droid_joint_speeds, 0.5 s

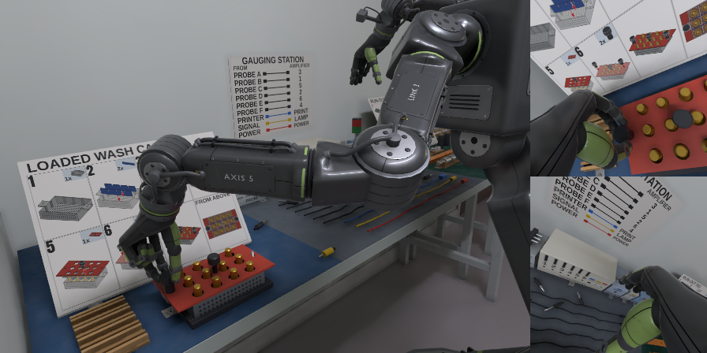R joints 111 11 -86 106 -105 95 -86, 423 51 363, 0 0 -100, 100 0 0, 96, tips 15 -12 123, 21 106 124, 4 106 125, -13 107 122, -28 104 102. L joints -47 43 72 77 69 -71 -28, 97 727 76, -15 -9 -98, -85 -50 18, 21, tips 16 -29 124, 24 -65 126, 5 -65 124, -9 -41 57, -21 -40 52. Torso joints 471. Base. Camera -444 750 394, 89 -36 -29, -39 -92 -6

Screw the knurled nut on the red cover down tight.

[0.00, 0.00, 0.00, 0.00, 0.00, 0.00, 0.00, 0.00, 0.000, 0.000, 0.000, 0.000, 0.000, 0.000, 0.000, 0.000, 0.000, 0.000, 0.000, 0.000, 0.000, 0.000, 0.000, 0.16, 0.55, -0.28, -0.96, 0.61, -0.70, -2.37, 0.94, -0.003, -0.001, 0.000, 0.000, 0.000, 0.000, 0.000, 0.000, 0.000, -0.001, -0.002, -0.001, -0.001, -0.002, -0.002, 0.000, 0.000, 0.000, 0.000]
